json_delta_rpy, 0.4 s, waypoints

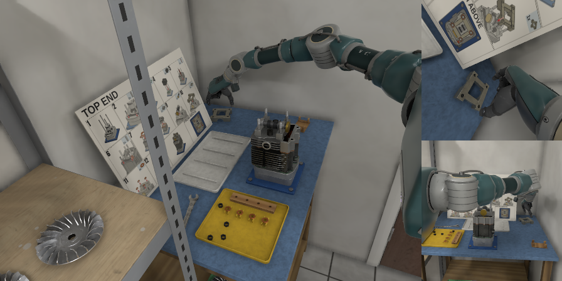R 713 -507 863, 8 -33 -94, 96 28 -1, 56, tips 14 -2 125, 15 95 126, 6 44 74, -10 40 66, -21 39 59. Base. Camera 209 493 1443, 41 -72 -57, -90 -43 -10

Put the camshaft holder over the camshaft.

{"arm": {"position": {"x": -6.9, "y": 14.9, "z": -34.1}, "thumb": {"thumb_x": 0.1, "thumb_y": 0.1, "thumb_z": 0.0}, "index": {"index_x": 0.1, "index_y": 0.2, "index_z": 0.0}, "middle": {"middle_x": 0.0, "middle_y": 0.0, "middle_z": 0.1}, "ring": {"ring_x": -0.1, "ring_y": 0.2, "ring_z": 0.1}, "little": {"little_x": 0.2, "little_y": 0.0, "little_z": -0.2}}, "base": {"forward": 0.0, "left": -0.1, "turn_left": 0.0}}
